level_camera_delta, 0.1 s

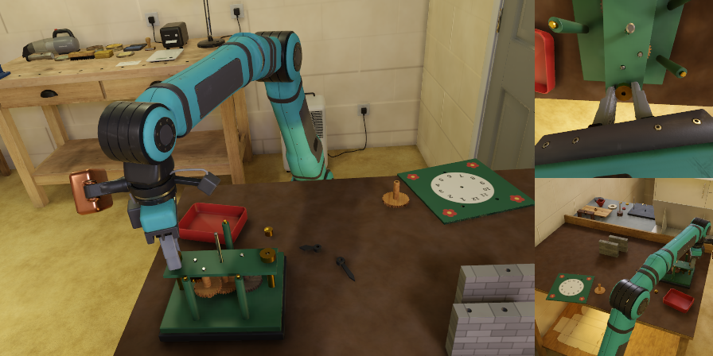R -201 449 531, 0 100 0, 23 0 -97, 24. Base. Camera 1453, -5 51 86, 99 10 0

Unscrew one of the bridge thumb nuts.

R501501501500428500490 B500500500
